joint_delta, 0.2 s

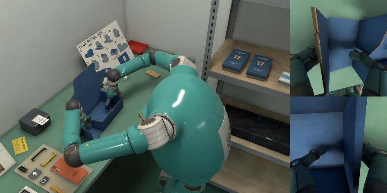R joints 63 59 -51 115 -118 93 -20, 458 -217 14, 15 -6 -99, -11 -99 5, 59, tips 0 -38 137, 12 38 139, -12 38 139. L joints 79 43 -60 94 -102 78 -34, 498 45 26, 1 -26 -96, -13 -96 26, 49, tips 0 33 130, 12 -34 131, -12 -33 131. Torso joints 444. Base. Camera -187 1023 1201, 26 -73 -63, -95 -33 -1

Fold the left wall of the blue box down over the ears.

R500493489494489505502506t500493503i500500500m500500500 L500517516543486479515498t500500500i500502500m500502499 B500500500
